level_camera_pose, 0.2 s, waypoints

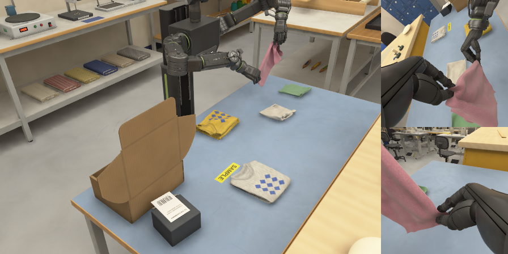R 321 754 1605, 39 77 51, 80 0 -60, 0, tips 14 35 105, 23 41 105, 2 39 106, -10 38 103, -23 40 92. L 424 601 1696, 0 100 0, 22 0 98, 0, tips 13 -33 104, 22 -40 105, 2 -39 106, -10 -38 102, -23 -40 92. Base. Camera 882, -2 55 84, 100 4 0
R580689651539577551580500440000t500500500i500500500m500500500r500500500l500500500 L606650674500600500522500598000t500500500i500500500m500500500r500500500l500500500 B500500500

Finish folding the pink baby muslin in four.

R578687648535582545580500440000t501520491i493490495m502494497 L607653675500600500508500600000t502480492i494510496m502507496
